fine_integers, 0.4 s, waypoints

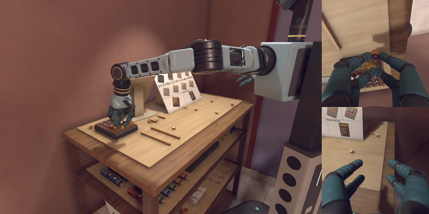R 481 -191 150, 65 46 -61, 58 -82 0, 49, tips 19 -32 131, 19 32 131, -19 32 131, -19 -32 131. L 254 726 97, 16 9 -98, -26 97 5, 13, tips 19 14 130, 19 -15 130, -19 -4 131, -19 7 131. Base. Camera -474 876 418, 86 -40 -33, -42 -91 0
48090,-19128,14967,-24778,-7903,-12274,4852,1857,-3241,13068,1857,3231,13131,-1857,3177,13106,-1857,-3152,13071,25435,72582,9698,-3758,29482,1116,1311,1880,1420,13033,1857,-1511,13049,-1857,-406,13060,-1857,654,13051,0,0,0

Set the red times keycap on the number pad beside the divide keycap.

48129,-19136,14946,-24769,-7893,-12264,4815,1857,-3245,13065,1857,3238,13125,-1857,3190,13099,-1857,-3234,13068,35198,76710,9472,-14029,23944,3472,0,1881,265,12581,1857,275,12288,-1857,1385,12040,-1857,-1044,12125,1,-3,0
